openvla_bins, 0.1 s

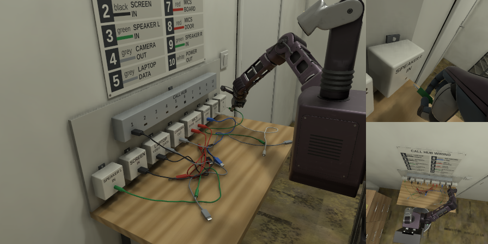R 249 -57 1384, -21 84 51, 40 -40 83, 1, tips 15 29 90, 16 47 91, 5 38 52, -9 36 46, -19 35 42. Base. Camera 1422, -5 -92 -40

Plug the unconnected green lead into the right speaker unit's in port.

128 128 129 128 128 127 0 128 130 127 129 126 126 128 128 128 128 128 128 128 128 128 128 128 128
